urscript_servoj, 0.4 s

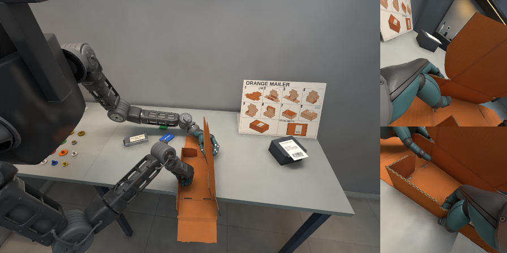R joints 16 7 -49 97 3 -84 47, 433 33 865, -24 5 -97, 97 8 -24, 0, tips 16 39 122, 23 51 122, 4 52 122, -12 51 120. L joints 3 15 -3 80 90 -45 -7, 557 165 898, 11 -93 -34, -99 -11 0, 30, tips 15 -26 124, 21 -70 126, 4 -73 126, -13 -77 122. Torso joints 464. Base. Camera 513 -453 1607, -5 75 -66, 100 5 -2
servoj([0.2859, 0.1267, -0.8581, 1.6982, 0.0502, -1.4627, 0.8283]) # right
rq_move(255) # right
set_thumb([0.016, 0.039, 0.122]) # right
set_index([0.023, 0.051, 0.122]) # right
set_middle([0.004, 0.052, 0.122]) # right
set_ring([-0.012, 0.051, 0.120]) # right
servoj([0.0479, 0.2608, -0.0447, 1.3976, 1.5757, -0.7798, -0.1249]) # left
rq_move(174) # left
set_thumb([0.015, -0.026, 0.124]) # left
set_index([0.021, -0.070, 0.126]) # left
set_middle([0.004, -0.073, 0.126]) # left
set_ring([-0.013, -0.077, 0.122]) # left
set_torso([0.464])
set_base([0.000, 0.000, 0.0000])

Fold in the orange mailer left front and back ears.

servoj([0.2758, 0.1309, -0.8649, 1.6882, 0.0556, -1.4507, 0.8233]) # right
set_thumb([0.020, 0.071, 0.105]) # right
set_index([0.020, 0.036, 0.115]) # right
set_middle([0.004, 0.048, 0.120]) # right
set_ring([-0.011, 0.050, 0.120]) # right
servoj([0.0623, 0.2445, -0.0679, 1.3897, 1.5554, -0.7671, -0.1108]) # left
rq_move(255) # left
set_thumb([0.018, -0.057, 0.112]) # left
set_index([0.020, -0.053, 0.120]) # left
set_middle([0.004, -0.062, 0.122]) # left
set_ring([-0.013, -0.072, 0.121]) # left
set_base([0.000, 0.000, -0.0001])
